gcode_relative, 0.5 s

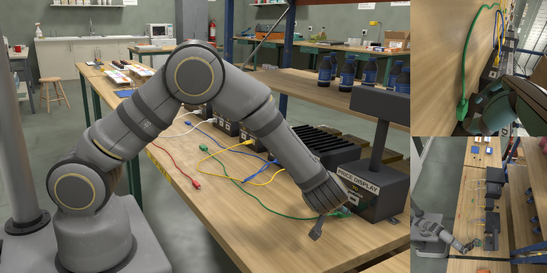R 591 -95 29, 78 -10 -61, 16 99 4, 19, tips 12 17 104, 13 61 105, 5 36 62. Base. Camera 24 -538 444, 41 84 -35, 90 -44 0

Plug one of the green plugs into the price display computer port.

G91 G1 X0.0 Y0.1 Z-9.3 A0.0 B0.0 C0.0 S7.3
M100 (thumb) 0.2 5.4 0.1
M100 (index) 0.2 -7.4 0.1
